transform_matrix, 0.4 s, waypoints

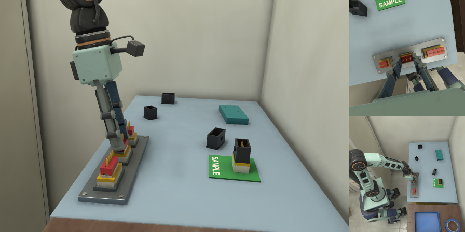R 387 10 63, 21 -8 -98, -36 -93 0, 36. Base. Camera 306 -566 301, 31 90 -32, 95 -31 4
matrix: 0.909 -0.362 0.207 0.387 -0.353 -0.932 -0.079 0.010 0.222 -0.001 -0.975 0.063; gripper: 0.036
base: 0.000 0.000 0.000

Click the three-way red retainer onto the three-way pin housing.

matrix: 0.910 -0.361 0.202 0.387 -0.353 -0.932 -0.077 0.010 0.216 -0.001 -0.976 0.058; gripper: 0.027
